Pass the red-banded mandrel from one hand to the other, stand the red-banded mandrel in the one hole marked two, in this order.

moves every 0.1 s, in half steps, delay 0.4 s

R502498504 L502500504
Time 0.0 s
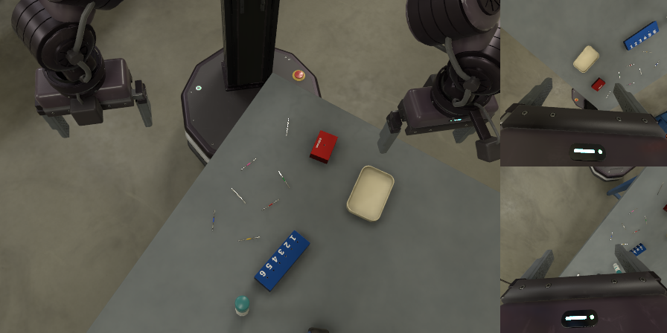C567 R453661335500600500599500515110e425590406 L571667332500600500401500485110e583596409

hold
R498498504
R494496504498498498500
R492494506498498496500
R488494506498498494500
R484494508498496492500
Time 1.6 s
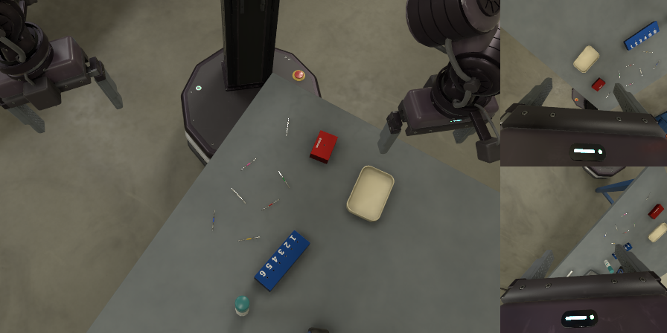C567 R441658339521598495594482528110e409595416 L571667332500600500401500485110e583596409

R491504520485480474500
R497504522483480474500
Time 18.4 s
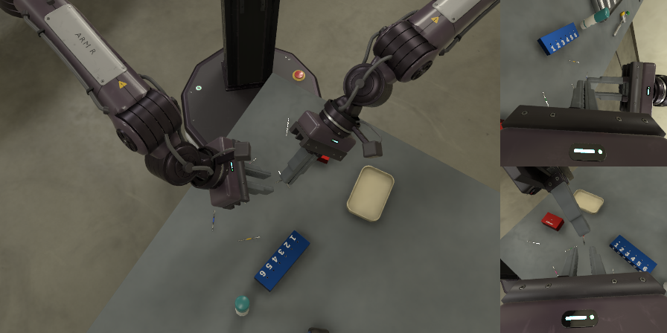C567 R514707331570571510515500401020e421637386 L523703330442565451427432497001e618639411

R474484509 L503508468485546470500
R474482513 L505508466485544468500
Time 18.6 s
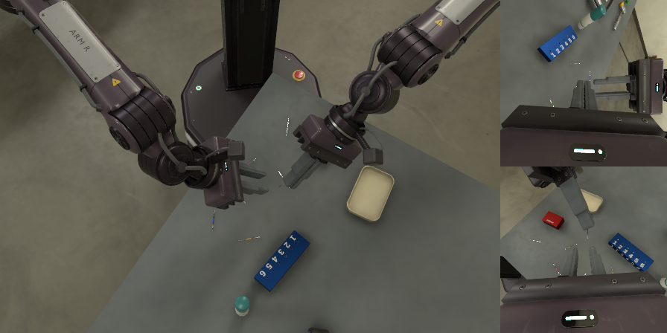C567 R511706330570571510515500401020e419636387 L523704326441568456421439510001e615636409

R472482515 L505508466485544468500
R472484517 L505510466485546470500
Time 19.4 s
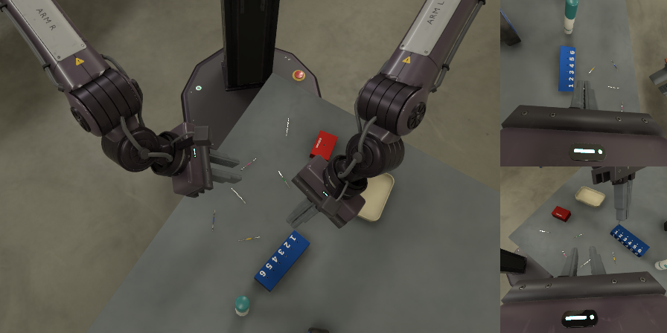C567 R499699334570571510515500401020e410633394 L525709310454586478434484574001e584626396

R484486512 L504532500498504496500e474540495
R488490510 L504524504e486530494
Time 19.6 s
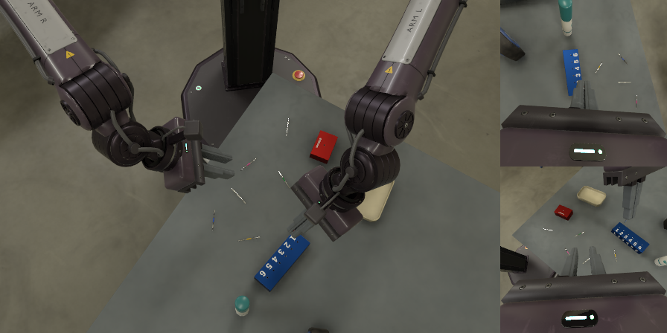C567 R495697335570571510515500401020e407632396 L525710306460589479445495583001e576628394

R492494506 L504514506
R496496504
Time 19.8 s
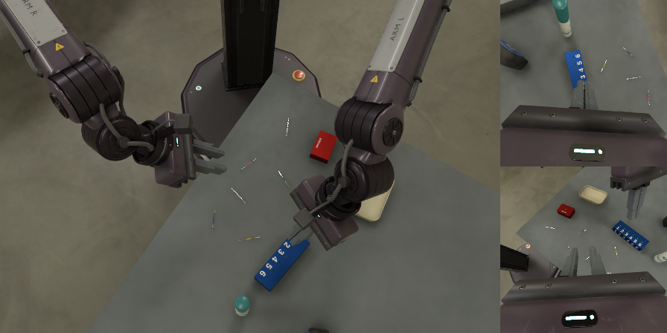C567 R492696337570571510515500401020e405632398 L526714305462590480451499587001e572631394

L502500504
hold
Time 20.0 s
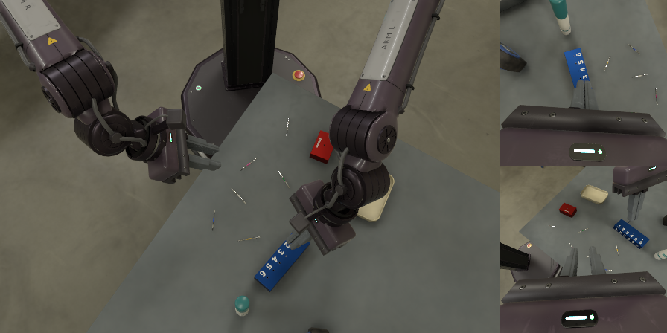C567 R490694338570570510515500401020e404631399 L526717304463591480452500588001e572634394

hold
hold
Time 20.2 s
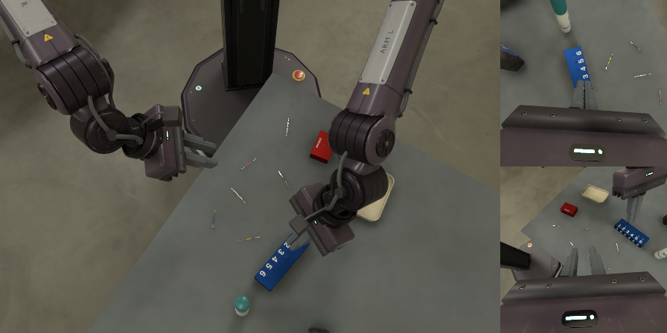C567 R490694338570571510515500401020e404631400 L526719305463591480452500588001e572634393

hold
R504498504 L504498506
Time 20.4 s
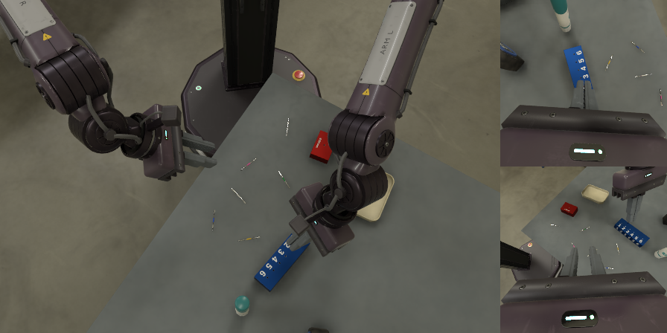C567 R489694338570571511515500401020e404631400 L526719304463591480452500588001e572634393

hold
L504496506
hold
L502498506
hold
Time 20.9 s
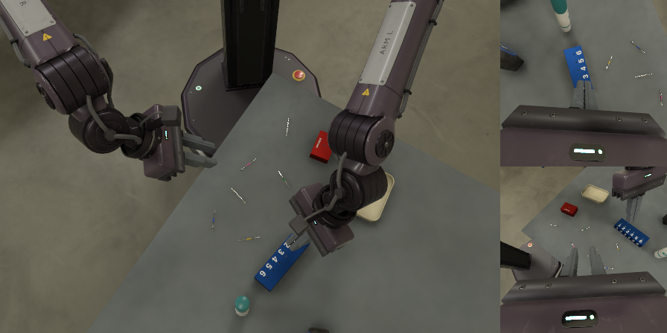C567 R490694338570571511515500401020e404631400 L526719305463591480452500588001e572634393

L500500506
L500502504
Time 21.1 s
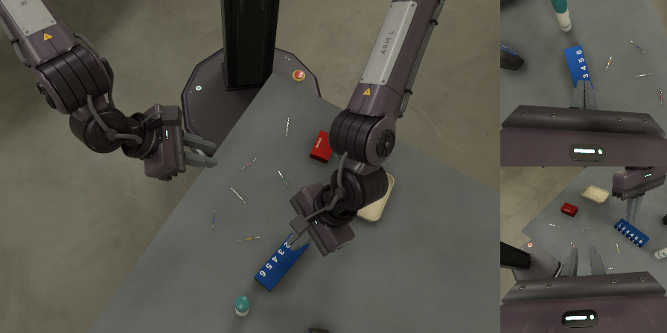C567 R490694338570571510515500401020e404631400 L526718305463591480452500588001e572634393

L500506504
L500506504
L500506504
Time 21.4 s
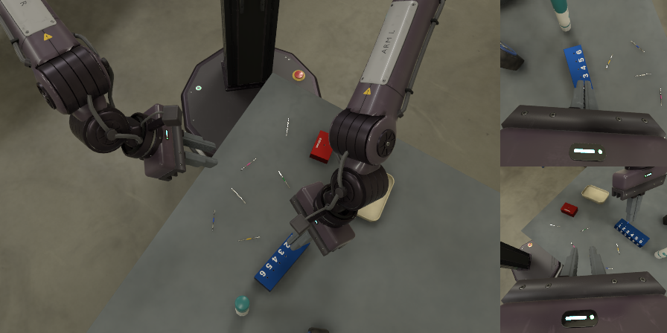C567 R490694338570571511515500401020e404631400 L526719305463591480452500588001e572634393

L502506504
L502506504
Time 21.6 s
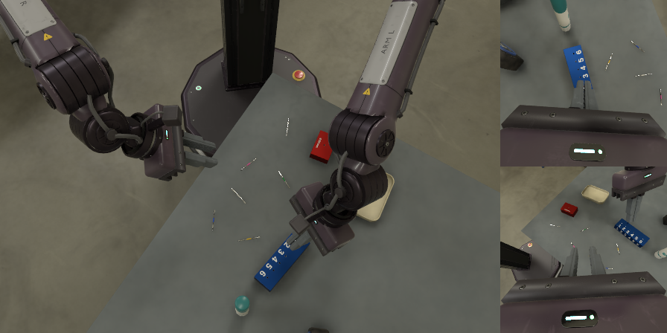C567 R490694338570571511515500401020e404631400 L526719305463591480452500588001e572635393

L502506506
L502506506
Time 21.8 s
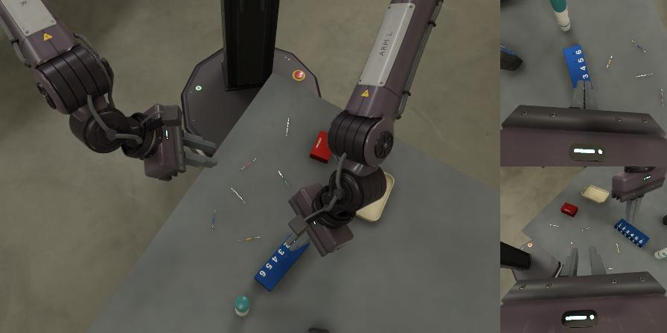C567 R490694338570571511515500401020e404631400 L525720305463591480452500588001e571636393

L502506504
L500506504
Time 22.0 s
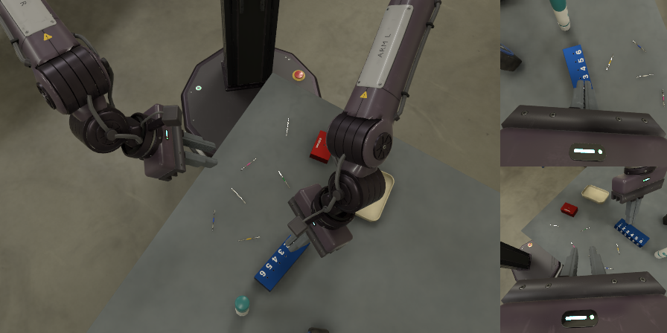C567 R490694338570571510515500401020e404631400 L526721304463591480452500588001e571636393

L502506506
R502498502 L502510506
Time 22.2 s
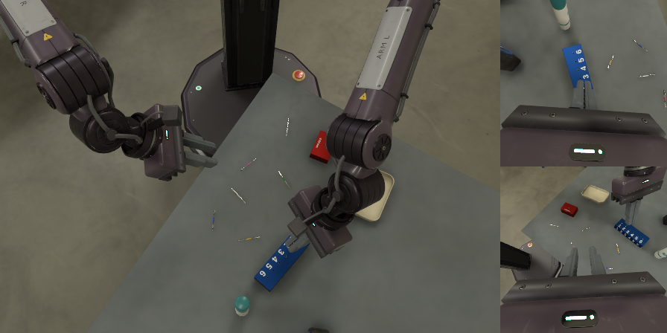C567 R490694338570571510515500401020e404631400 L525722305463591480452500588001e571637393

L500496504
hold
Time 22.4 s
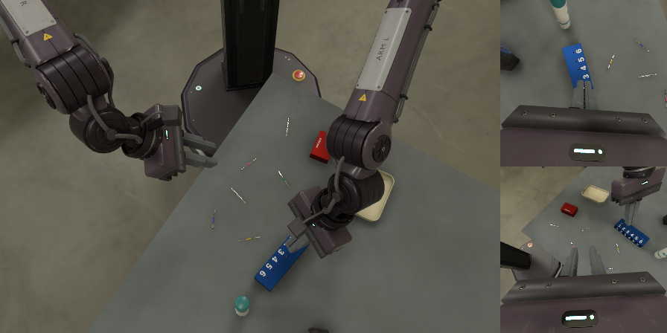C567 R490694338570571510515500401020e404631400 L525723304463591480452500588001e570637393

hold
hold
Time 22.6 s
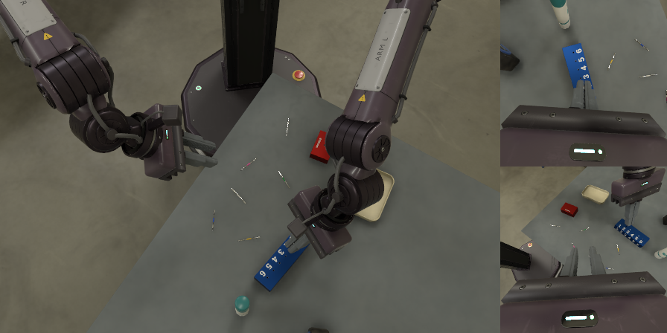C567 R490694338570571510515500401020e404631400 L526723304463591480452500588001e570638393

hold
hold
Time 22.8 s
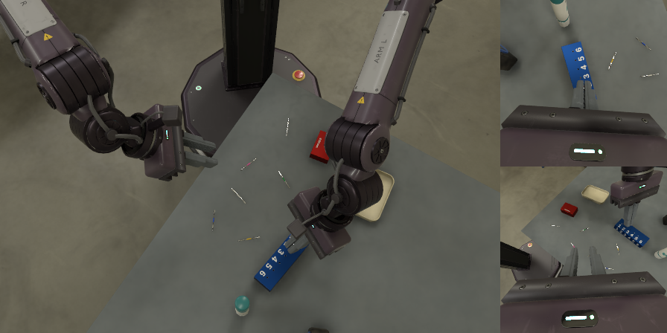C567 R490694338570571511515500401020e404631400 L525723304463591480452500588001e570637393

hold
hold
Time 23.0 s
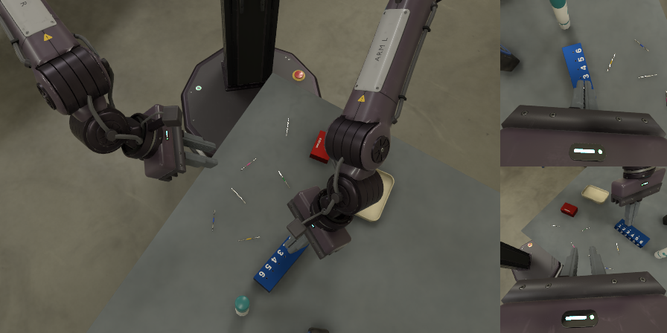C567 R490694338570571510515500401020e404631400 L525722304463591480452500588001e570637393

L502496506
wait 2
L504500504
L504502504
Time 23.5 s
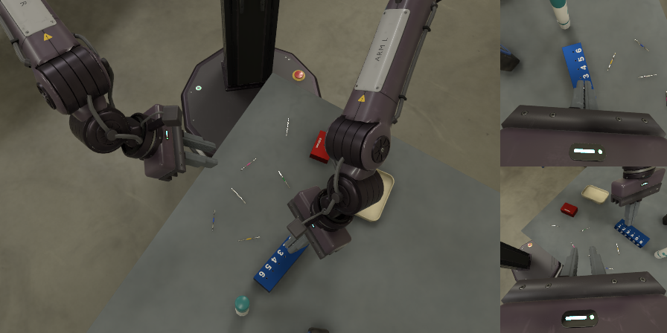C567 R490694338570571510515500401020e404631400 L525723304463591480452500588001e570637393

L502504506
L502506506
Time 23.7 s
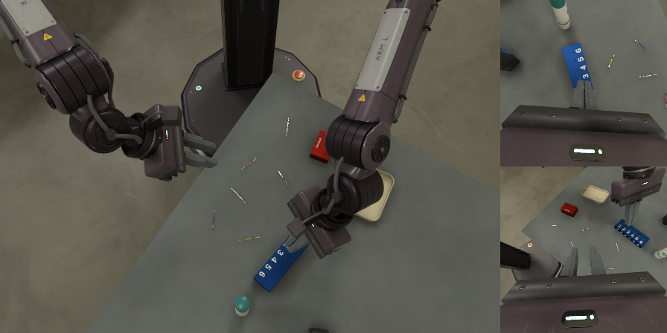C567 R490694338570571510515500401020e404631400 L525722304463591480452500588001e570637393

L502508506
L502508506
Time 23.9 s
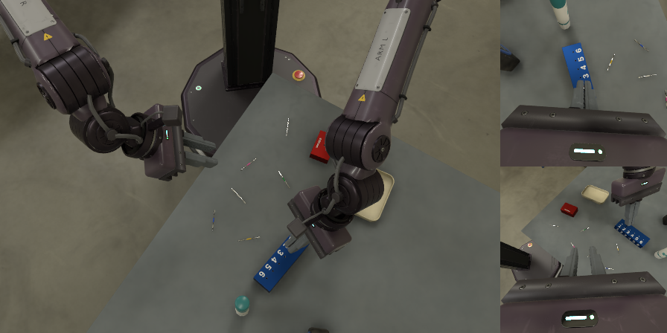C567 R490694338570571510515500401020e404631400 L526723304463591480452500588001e570638393

L502506506
L502506504
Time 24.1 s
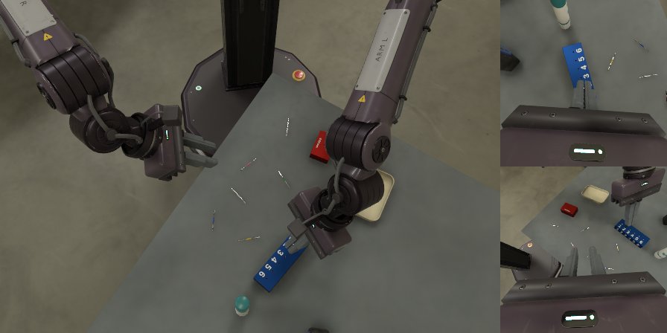C567 R490694338570571510515500401020e404631400 L525723304463591480452500588001e570638393

L502506504
L502508506
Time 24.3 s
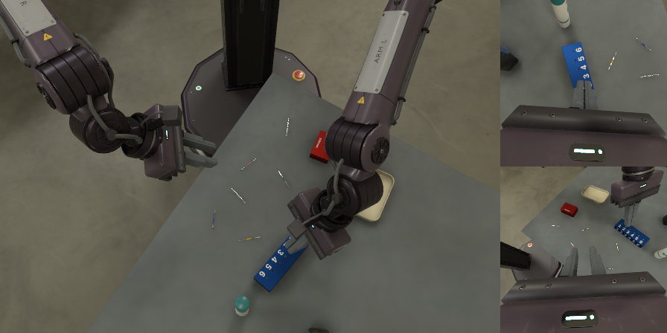C567 R490694338570571511515500401020e404631400 L525724304463591480452500588001e570639393

L502508506
L502498506
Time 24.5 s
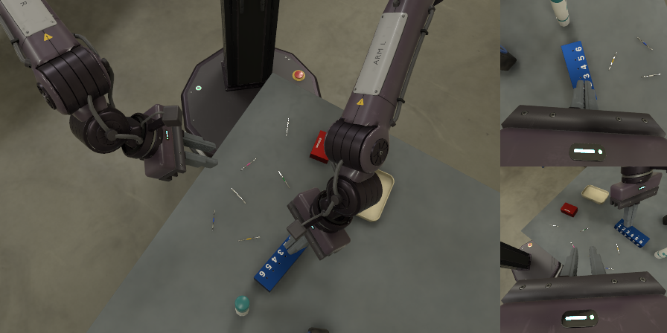C567 R490694338570571511515500401020e404631400 L525725304463591480452500588001e569640393

hold
hold
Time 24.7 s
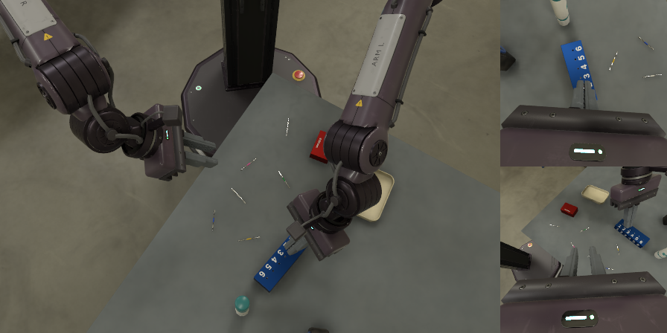C567 R490694338570571510515500401020e404631400 L525726304463591480452500588001e569640393

hold
hold
